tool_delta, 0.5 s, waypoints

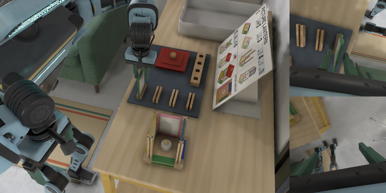R -215 613 340, 0 100 0, -39 0 -92, 110. L -13 795 813, 0 100 0, -96 0 27, 30. Base. Camera 904, 0 75 66, 100 0 0

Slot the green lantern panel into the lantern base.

R500500500 L500500507500500501500 B500500500
